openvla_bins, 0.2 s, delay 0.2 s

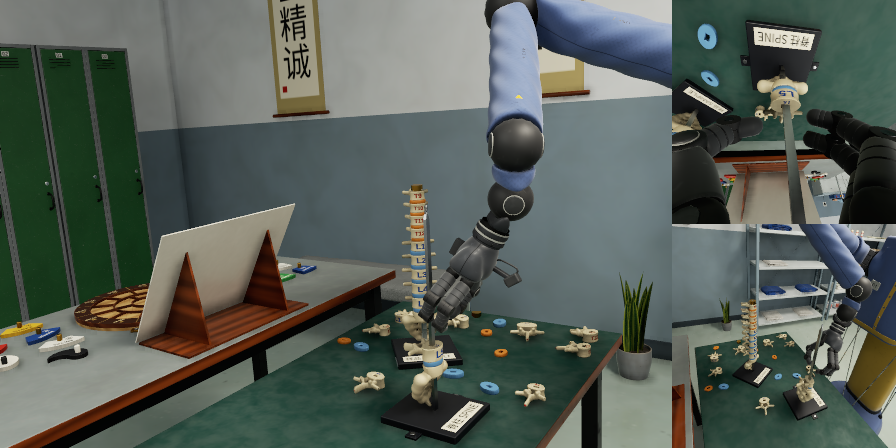R 199 181 1156, -39 85 35, -56 9 -83, 50, tips 0 -37 161, 15 36 163, -15 36 162. Base. Camera 596, -7 -98 -18

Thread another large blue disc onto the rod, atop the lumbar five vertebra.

140 122 130 125 102 116 85 128 128 128 128 128 128 128 128 128 128 128 128
